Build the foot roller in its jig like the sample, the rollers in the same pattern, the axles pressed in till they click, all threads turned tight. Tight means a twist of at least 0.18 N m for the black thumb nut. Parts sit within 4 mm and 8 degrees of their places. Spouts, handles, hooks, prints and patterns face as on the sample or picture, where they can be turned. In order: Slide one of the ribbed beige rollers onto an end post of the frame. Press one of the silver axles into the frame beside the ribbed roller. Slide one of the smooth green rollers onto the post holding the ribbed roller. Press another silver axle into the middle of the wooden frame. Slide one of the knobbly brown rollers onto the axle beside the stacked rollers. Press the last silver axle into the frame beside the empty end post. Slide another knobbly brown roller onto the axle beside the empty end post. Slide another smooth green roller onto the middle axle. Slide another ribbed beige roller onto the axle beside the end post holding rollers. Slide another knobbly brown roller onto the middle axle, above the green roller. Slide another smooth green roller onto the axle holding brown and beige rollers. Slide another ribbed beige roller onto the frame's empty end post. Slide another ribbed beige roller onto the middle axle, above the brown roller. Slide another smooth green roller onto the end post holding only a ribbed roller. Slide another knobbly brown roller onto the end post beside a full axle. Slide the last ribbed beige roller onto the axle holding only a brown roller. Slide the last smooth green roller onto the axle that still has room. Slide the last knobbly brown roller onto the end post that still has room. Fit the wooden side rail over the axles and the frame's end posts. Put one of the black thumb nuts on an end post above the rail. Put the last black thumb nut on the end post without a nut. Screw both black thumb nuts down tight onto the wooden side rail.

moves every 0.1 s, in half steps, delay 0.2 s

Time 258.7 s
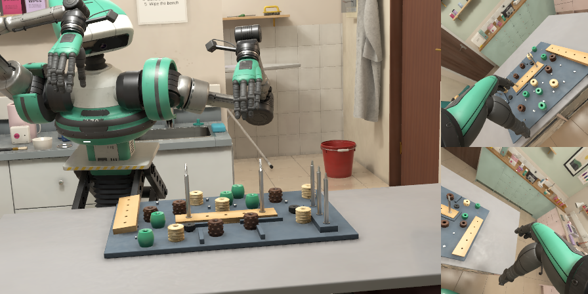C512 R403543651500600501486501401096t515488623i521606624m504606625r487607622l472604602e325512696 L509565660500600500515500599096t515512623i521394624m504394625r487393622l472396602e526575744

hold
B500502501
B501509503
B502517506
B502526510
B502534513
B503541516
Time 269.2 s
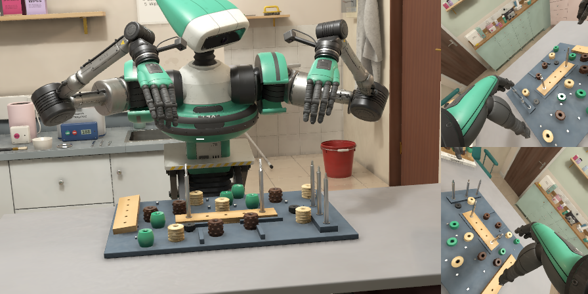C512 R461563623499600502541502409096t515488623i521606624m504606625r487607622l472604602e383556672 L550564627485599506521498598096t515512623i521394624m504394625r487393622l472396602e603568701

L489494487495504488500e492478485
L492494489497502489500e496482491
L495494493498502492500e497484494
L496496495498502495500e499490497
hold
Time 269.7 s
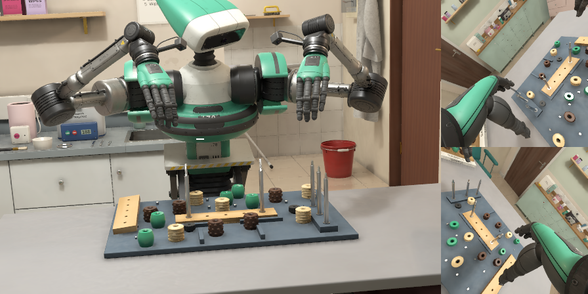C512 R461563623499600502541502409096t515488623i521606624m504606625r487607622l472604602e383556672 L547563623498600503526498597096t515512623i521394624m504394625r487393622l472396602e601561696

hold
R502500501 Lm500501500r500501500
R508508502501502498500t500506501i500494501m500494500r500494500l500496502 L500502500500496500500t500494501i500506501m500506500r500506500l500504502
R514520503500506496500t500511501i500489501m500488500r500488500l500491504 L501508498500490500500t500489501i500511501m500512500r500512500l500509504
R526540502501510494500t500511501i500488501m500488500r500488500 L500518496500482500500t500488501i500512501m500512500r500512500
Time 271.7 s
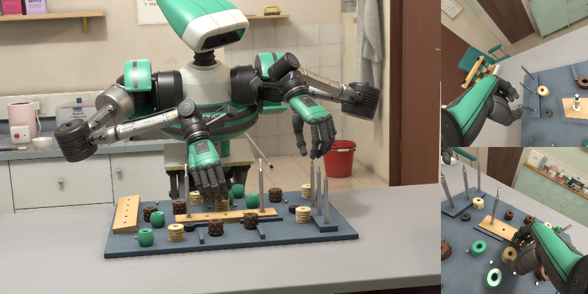C512 R494611626526597503507501400041t515520624i521575625m504577625r488578622l473580609e396581668 L549586616501600501443500582020t515471624i521436625m504435625r488434622l473432609e594567688

hold
hold
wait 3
R497498501 L499498502
hold
hold
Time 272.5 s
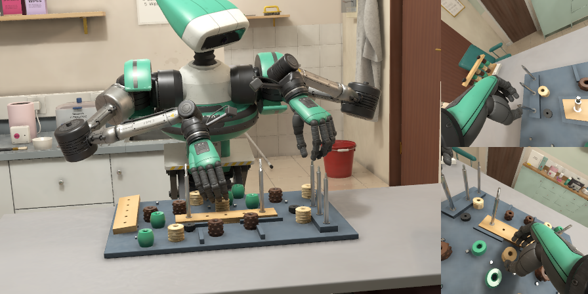C512 R494611626526597503507501400046t515517624i521577625m504577625r488578622l473580609e396581668 L549587616501600502442499581022t515471624i521435625m504435625r488434622l473432609e593567688

hold
R499504502
R499510502
R501518503
R499522502
R500518500
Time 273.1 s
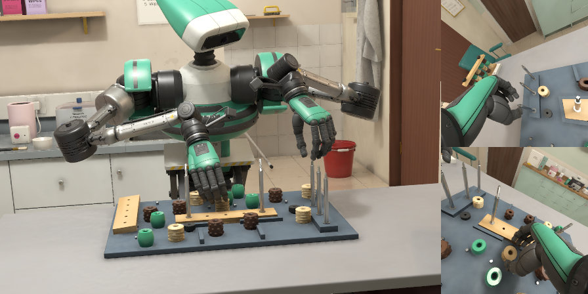C512 R493613626526597503507501400046t515517624i521577625m504577625r488578622l473580609e396581668 L548587616501600502442499581022t515471624i521435625m504435625r488434622l473432609e593567688

R500510500
hold
hold
R500500500
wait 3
Rt500505500i500495500m500495500r500495500l500495500
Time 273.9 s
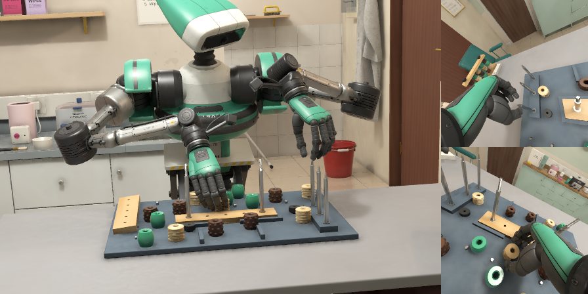C512 R493616626526597503507501400046t515517624i521577625m504577625r488578622l473580609e396583669 L548587616501600502442499581022t515471624i521435625m504435625r488434622l473432609e593567688

R500502500
Ri500495500m500495500r500495500l500495500
Rt500504500i500496500m500495500r500495500l500495500
Ri500496500r500496500
R499496502t500503500r500497500
R499486502t500503500r500496500l500496500e498488495
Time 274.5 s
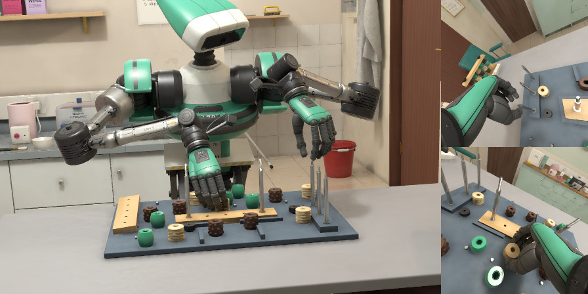C512 R493617626526597503507501400033t515522624i521571625m504570625r488571622l473572609e396583669 L548587616501600502442499581022t515471624i521435625m504435625r488434622l473432609e593567688

R498474499t500510498i500496499m500498499r500495500l500496500
R494456494500498500500t501516496i500492498m500496499
R491436491500494500500
R484418487500490500500t501515497i500490498m500494499r500498500l500498500
R478410482500490500500t501514497i499489498
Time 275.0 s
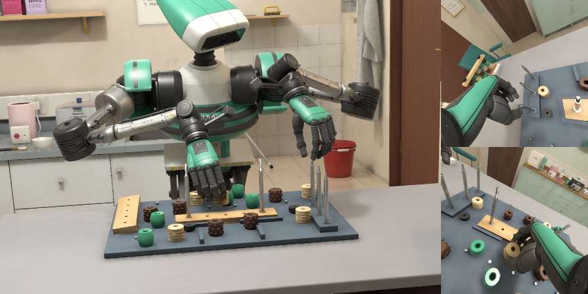C512 R492609625526597503508501400028t515526624i521569625m504568625r488565622l473567609e395580668 L548587616501600502442499581022t515471624i521435625m504435625r488434622l473432609e593567688

R471408473500486500500t501513497l500498500e486456497
R464414465500482500500t501510498i499493499m500497499e481456501
R456426459500478500500t501507498i500495498
R450440453500474500500t500505499i500496499m500498499
R450458453500476500500t500503499m500499499
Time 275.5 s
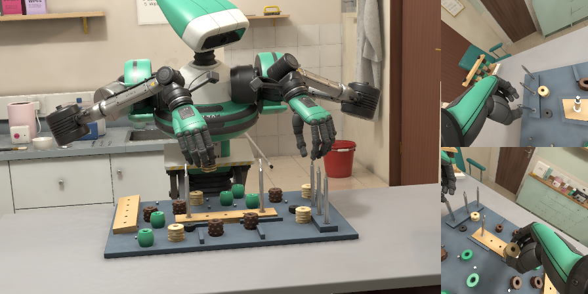C512 R485586618525597506522501402028t515526624i521569626m504568625r488563622l473565609e392570667 L548587616501600502442499581022t515471624i521435625m504435625r488434622l473432609e593567688

R456474459500480500500i500497500
R469488472500484500500t500503500
R482496483498490499500t500505499i500496499
R491500491t500506499i500495499
Rm501498500r500499500l500499500
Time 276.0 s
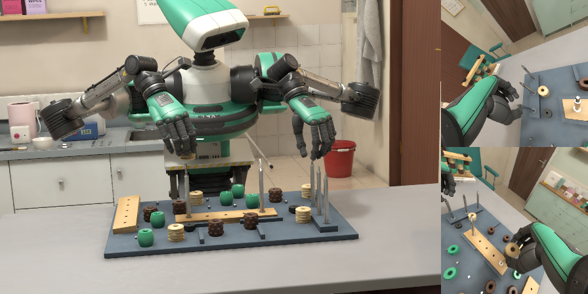C512 R474578608523597512540501408029t515524624i521569626m504568625r488563622l473565609e388566669 L548587616501600502442499581022t515471624i521435625m504435625r488434622l473432609e593567688

hold
Rt501505499i499496499
Rt501504499i499497499
Rt501503500m500499500
Rt500503500
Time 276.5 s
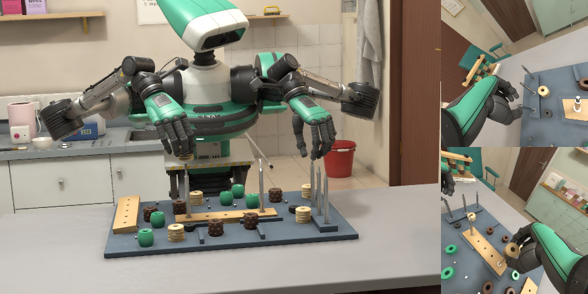C512 R473578607524597511540501409029t515524624i521569625m504568625r488562622l473564609e388567669 L548587616501600502442499581022t515471624i521435625m504435625r488434622l473432609e593567688

Rt500505499
Rt500504499
R497506501i500498500 L499510502
R496516503 L501526503
R496530503i500497500 L501552503
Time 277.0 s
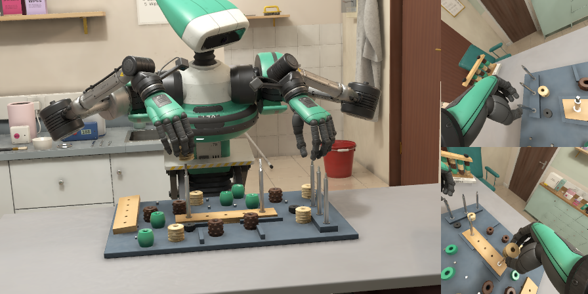C512 R473578607524597511540501409029t515524624i521569625m504568625r488562622l473564609e388567669 L548587616501600501442499581022t515471624i521435625m504435625r488434622l473432609e593567688

R497540501 L499574502
R500544500t500503500 L497584501
R501546498 L500580500
R502558501t500503500i500498500 L500554500
R502574501 L499530502
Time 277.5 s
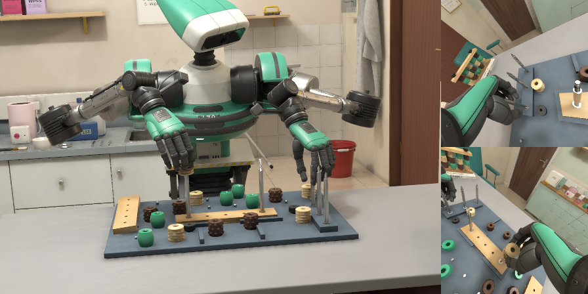C512 R473588607524597511540501409030t515523625i521569626m504568625r488562622l473564609e386570671 L548605616501600502442499581022t515471624i521435625m504435625r488434622l473432609e595573691

R500586500t500502499i500498499e492526516
R500586500e492524514 L500502500
R500564500500500500500 Le503492499
R499540502
R499516502t501507499i500497500
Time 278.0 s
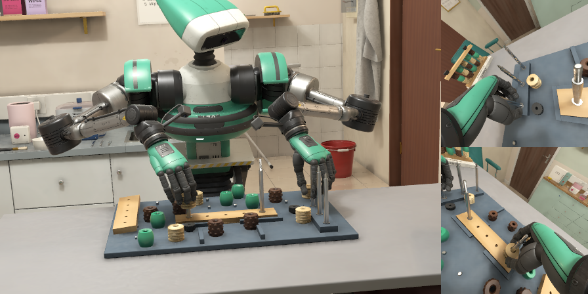C512 R473609607523597511541501409030t515523624i521569625m504567625r488562622l473564609e384577675 L548611616502600502442500581022t515471624i521435625m504435625r488434622l473432609e595576693

Rt501510498i500495499m500498499
Rt501510498
Rt500507499
Rt500505499i500496499
hold
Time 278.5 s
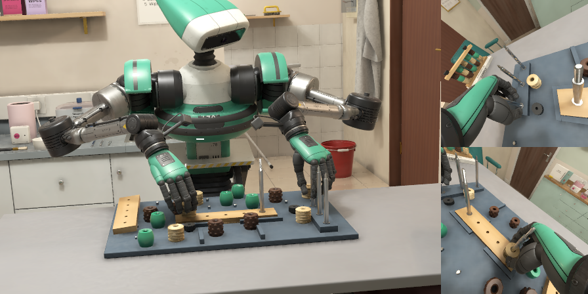C512 R473612607523597511541501409028t515525624i521569625m504568625r488562622l473564609e384579676 L548610616502600502442500581022t515471624i521435625m504435625r488434622l473432609e595575693

Rt500504499i499497499m500499500 L502500501
L504500502
Rt501505499
Rt501508499i500495499m500498499
Rt501510498i500494499m500497499
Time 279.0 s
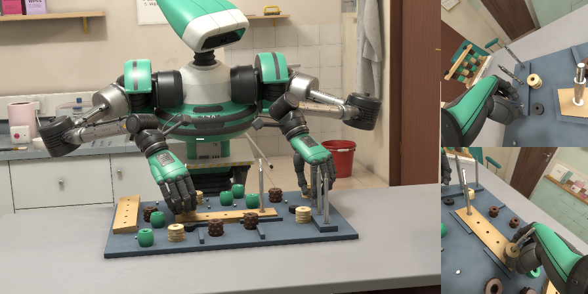C512 R473612607523597511541501409029t515524624i521569625m504568625r488562622l473564609e384579676 L549611617502600502442500581022t515471624i521435625m504435625r488434622l473432609e595575693

hold
Rt500508499
Rt500506499i500495499m500498500 Lt500497500i500503500m500502500r500503500l500503500
Rt500505499i500496499 Lt500495500i500505500m500504500r500505500l500505500
Rt500504499 Li500506500m500504500r500505500l500505500
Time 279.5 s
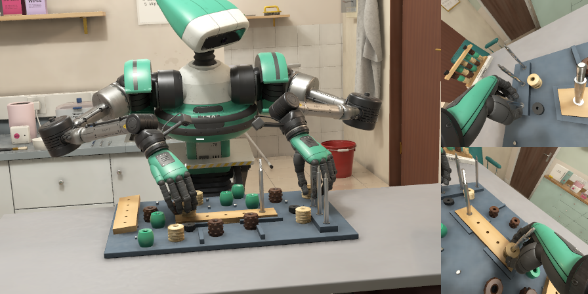C512 R473612607523597511541501409028t515525624i521569625m504567625r488562622l473564609e384579676 L549611617502600502442500581022t515471624i521435625m504435625r488434622l473432609e596575693

Ri500497500m500499500 Lt500496500i500506500m500504500r500505500l500505500
Rt500503500 Lt500496500i500506500m500504500r500505500l500505500
Ri500498500 Lt500496500i500506500m500504500r500505500l500505500
Lt500496500i500506500m500504500r500505500l500506500
Rt500502499 Lt500496500i500505499m500505500r500506500l500506500
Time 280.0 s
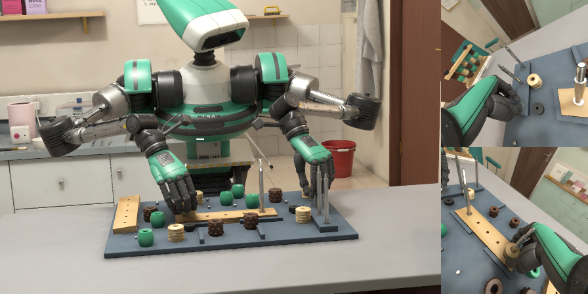C512 R473612607523597511541501409029t515524624i521569626m504568626r488562622l473564609e384579676 L549611617502600502442500581007t515464624i521444626m504441625r488442622l472441609e596575693

Lm500499500
Lt500496498m500500499r500504500l500504500
Lt500494498m500501499
Lt500496499i500502500m500503499r500502500
Lt500497499
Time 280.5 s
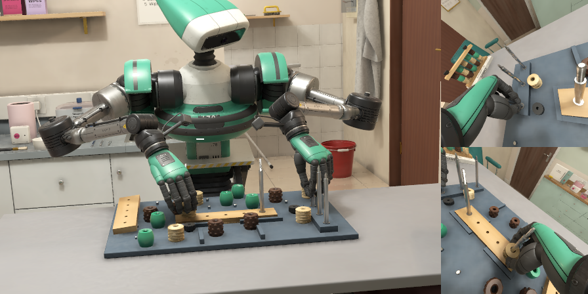C512 R473612607523597511541501409030t515523624i521569626m504567626r488562622l473564609e384579676 L549611617502600502442500581001t515461624i521448625m504442625r487450622l472448610e596575693

Lm500503499
Li500503499m500504499r500501500l500501500
hold
hold
R498490499500498500500t500501500i500499500 L501488503t500496499i499500500
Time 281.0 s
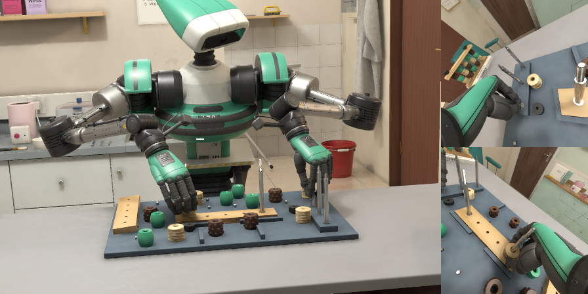C512 R473612607523597511541501409030t515523624i521569626m504567626r488562622l473564609e384579676 L549611616502600502442500581000t515461624i521450625m504443625r487452622l472450610e596575693

R498482499499496502500t501500500i500499500m500499500 L501474503
R494478499498492504500t500499500i500501500m500501500r500501500l500501500 L500450500
R487478500496486503500t500498500i500502500m500503500r500502500l500502500 L497428501
R479482498494478506500t500497500i500503500m500504500r500503500l500503500 L491412500500504500500t500495498i500502499
R475488496494470508500t500497500i500502500m500504500r500504500l500504500 L480408499500508500500
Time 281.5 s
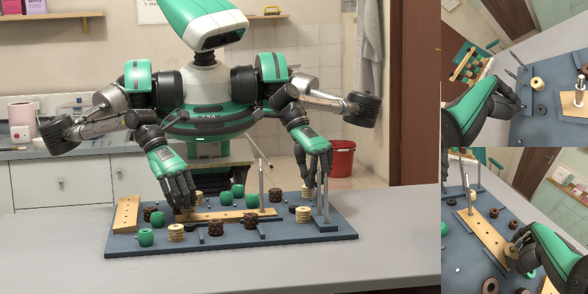C512 R472609607521597511545501411031t515522624i521570626m504568626r488563622l473564609e384578675 L549603617501600501442500581000t516461624i521450626m503443626r487452622l472450610e595573692

R473494495491466509500t500494500i500507499m500508500r500511500l500511500 L462416495500514500500m501504498
R473500495491466509500t500496500i500506499r500513500l500513500 L442426494500520500500e467468460
R472504494491466509500i500503499r500509500 L422438493501526498500e464458461
R472504494491466509500 L410448491501530498500e458454460
R471506496491466509500 L404460490500534500500e453466461
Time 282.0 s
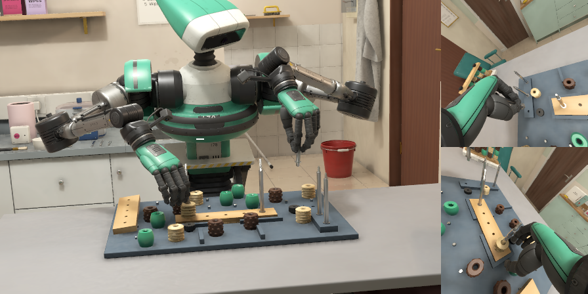C512 R465607605511599509569499427046t515517624i521578625m504577626r488576622l472578609e382576676 L539581615501600501452499588000t516461624i521450625m504443625r487452622l472450610e590566684

R472512497493468510500 L401474490501534503500e449484464
R477512497493472510500 L404496490501534503500e451496469
R481514497494476506500 L408520490499532502500e455506474
R488510498495484504500 L413544492499530502500
R492506498496490503500 L418558493499530502500
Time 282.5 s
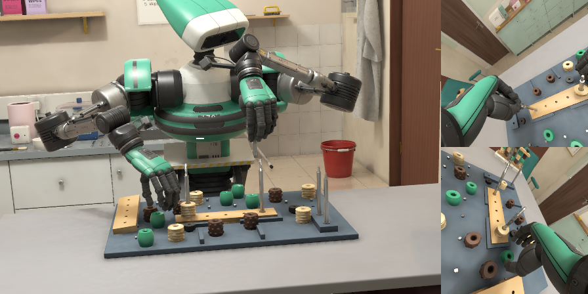C512 R457610604501600503587500450046t515516624i521577625m504578626r488577622l472580609e382575676 L512575612501600502482498598000t516461624i521450625m504443625r487452622l472450610e577558674

L421568492499528502500
L425572492499526502500
L436572493500522500500
L449570493499518502500
L468562497499512502500
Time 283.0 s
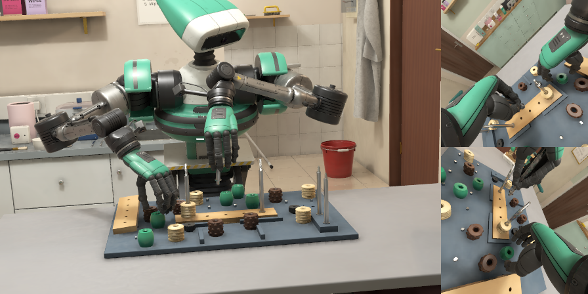C512 R455611603500600501590500456046t515516624i521577625m504578626r488577622l472580609e382576676 L491592609502600502508498600000t516461624i521450625m504443625r487452622l472450610e566565669

L484552500
L495534502499502502500
L497520501
L500510500
Lt499495499
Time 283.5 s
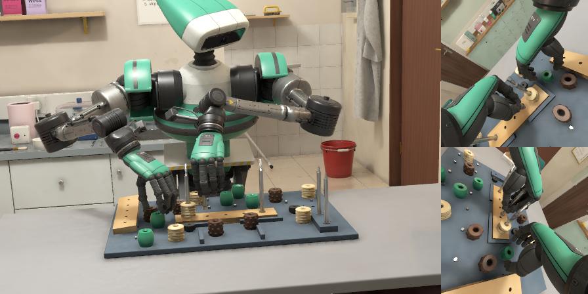C512 R455611603500600501590500456046t515516624i521577625m504578626r488577622l472580609e382576676 L484606608501600502516498599000t516461624i521450625m504443625r487452622l472450610e562573669

hold
hold
hold
R499504502 L503498499
R499512502 L503500499498500499500
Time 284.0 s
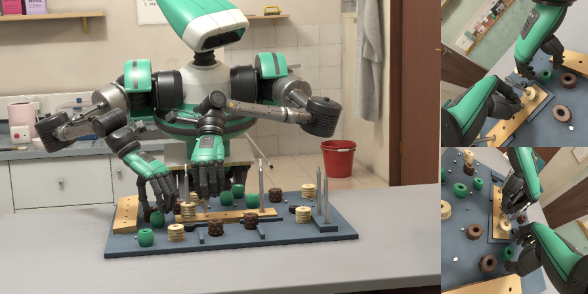C512 R455611603500600501590500456046t515516624i521577625m504578626r488577622l472580609e382576676 L484607608501600501516498599000t515461624i521450625m504443625r487452622l472450610e562573669

R500518500 L503502499497500496500
R500522500 L504504497497500496500
R502518501 L504504497496500498500
R500512500 L504506497496500498500
R500504500 L503506499496500498500
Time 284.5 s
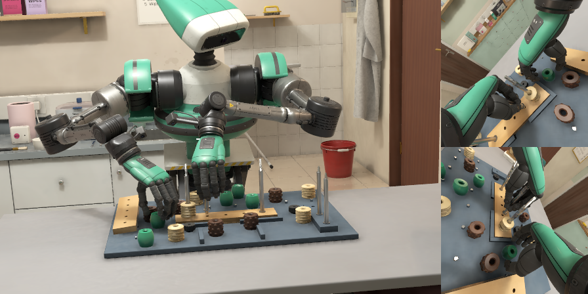C512 R455616604500600501590500456046t515516624i521577625m504578626r488577622l472580609e382577677 L485607607503600500516500599000t515461624i521450625m504443625r487452622l472450610e562573669

L500506500
L500508500
L500510500
R500500500 L502512501
L502512501
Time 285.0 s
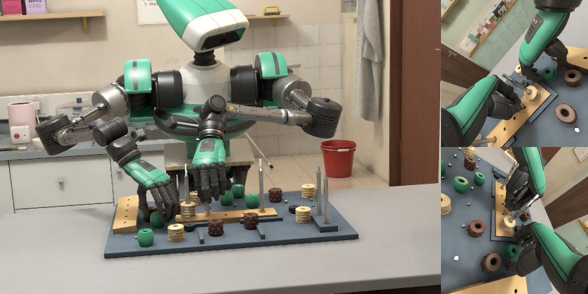C512 R455617604500600501590500456046t515516624i521577625m504578626r488577622l472580609e382578677 L485609607504600498516502599000t515461624i521450625m504444625r487452622l472450610e563574670

hold
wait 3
L500504500
L502498501
L503494499
L501492498
